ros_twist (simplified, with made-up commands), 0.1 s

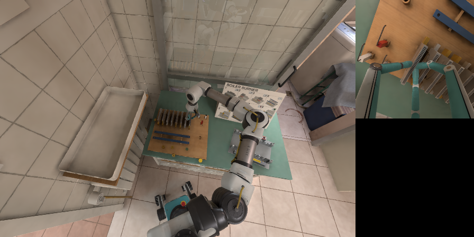R 622 -316 79, 0 0 -100, 52 86 0, 5, tips 0 -12 198, 5 5 197, -5 5 197. Base. Camera 161 -34 991, 47 -18 -87, -36 -93 0

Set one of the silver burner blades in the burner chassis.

twist: {linear: {x: -0.001, y: 0.001, z: 0.062}, angular: {x: 0.00, y: 0.00, z: 0.00}}
gripper: {position: 0.002}
thumb: {thumb_x: 0.000, thumb_y: 0.000, thumb_z: 0.000}
index: {index_x: 0.011, index_y: -0.001, index_z: 0.000}
middle: {middle_x: -0.010, middle_y: -0.001, middle_z: 0.000}
cmd_vel: {linear: {x: 0.000, y: 0.000}, angular: {z: 0.00}}
